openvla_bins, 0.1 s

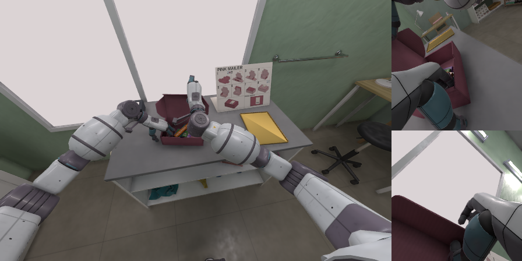R -19 -213 698, -5 -37 93, 4 -93 -36, 26, tips 24 25 134, 25 89 135, 8 54 93. L -192 47 775, 2 66 75, -98 14 -10, 57, tips 22 -19 153, 30 -96 154, 6 -97 154. Base. Head -8 49. Camera 634, 0 -66 -75

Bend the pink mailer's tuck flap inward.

128 129 124 121 128 128 52 128 128 128 128 128 128 128 128 128 128 128 128 128 128 128 132 128 128 128 128 128 128 128 128 128 128 128 128 128 128
